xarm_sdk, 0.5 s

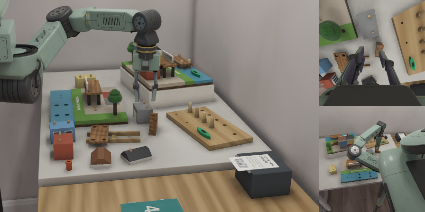R 622 60 120, 0 5 -100, 97 -23 -1, 41. Base. Camera 337 -1395 645, 21 91 -36, 98 -22 2
arm.set_servo_cartesian([621.6, 60.3, 119.7, -179.2, -2.6, 76.7])
arm.set_gripper_position(288)
base.move(0.0, 0.0, 0.0)

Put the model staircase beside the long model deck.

arm.set_servo_cartesian([645.4, 38.2, 81.3, -180.1, 0.1, 72.8])
base.move(-0.2, 0.0, 0.0)
